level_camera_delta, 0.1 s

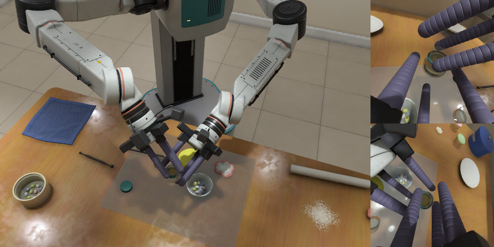R -23 652 412, 54 70 -47, 52 -72 -46, 35. L -25 704 423, -63 34 -70, -76 -47 45, 67. Camera 815, 0 76 65, 100 -1 0

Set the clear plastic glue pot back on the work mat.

R500500500500500500497 L500500500
